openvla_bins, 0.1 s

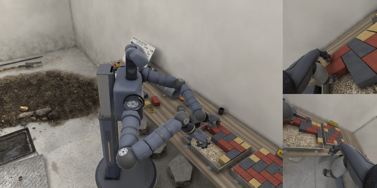R 291 273 1146, -2 83 56, 100 2 0, 54, tips 15 12 124, 24 81 126, 6 81 125, -10 40 66, -22 39 59. L 504 230 1517, 21 71 67, -81 51 -29, 55, tips 15 -13 124, 24 -82 126, 6 -82 126, -10 -40 66, -21 -39 59. Base. Camera 1875, 2 -83 -56

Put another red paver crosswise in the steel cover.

128 128 128 128 128 128 142 128 128 128 128 128 128 128 128 128 128 128 128 128 128 128 128 119 123 128 128 128 172 128 129 128 128 128 128 128 129 128 128 128 128 128 128 128 128 128 128
